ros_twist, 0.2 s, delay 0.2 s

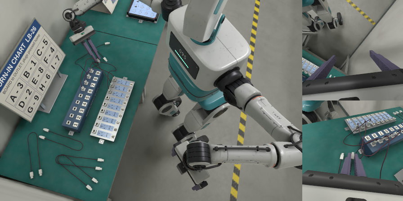R 412 -393 43, -13 68 -72, 98 19 1, 12. L 363 376 259, 0 0 -100, 0 100 0, 128. Base. Camera 561 436 1183, -23 -36 -91, -87 50 2

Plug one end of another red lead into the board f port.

right_twist: {linear: {x: 0.031, y: 0.124, z: 0.199}, angular: {x: -0.90, y: -0.76, z: 0.22}}
right_gripper: {position: 0.000}
left_twist: {linear: {x: 0.000, y: 0.000, z: 0.000}, angular: {x: 0.00, y: 0.00, z: 0.00}}
left_gripper: {position: 0.128}
cmd_vel: {linear: {x: 0.000, y: 0.000}, angular: {z: 0.00}}
